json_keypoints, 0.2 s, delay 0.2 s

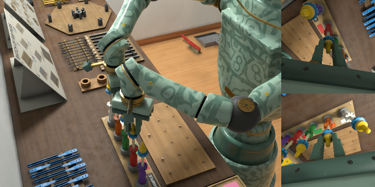R 590 -43 971, 0 0 -100, -17 -98 0, 21. L 590 106 971, 0 -1 -100, 75 -66 0, 21. Base. Camera 829 732 1706, -29 -69 -66, -92 39 0
{"right": {"points": [590.1, -43.4, 1091.5, 593.6, -23.4, 971.4, 586.5, -63.5, 971.5]}, "left": {"points": [590.7, 106.2, 1091.1, 605.5, 92.1, 971.1, 575.0, 119.0, 971.0]}, "base": [0.0, 0.0, 0.000]}

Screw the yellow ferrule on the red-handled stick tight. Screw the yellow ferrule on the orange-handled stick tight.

{"right": {"points": [590.4, -44.4, 1091.6, 605.3, -35.4, 971.6, 575.0, -52.8, 971.6]}, "left": {"points": [590.9, 105.9, 1091.7, 590.6, 87.6, 971.8, 591.2, 122.6, 971.6]}, "base": [0.3, 0.0, 0.000]}
